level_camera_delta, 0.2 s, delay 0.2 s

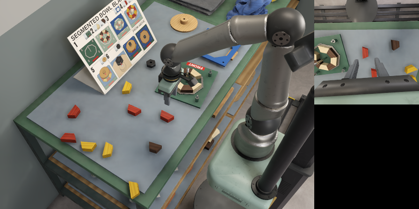R 44 982 781, 1 100 1, -49 1 -87, 44. Camera 1162, -1 80 61, 100 1 0

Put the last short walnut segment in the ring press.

R451536402499488501500
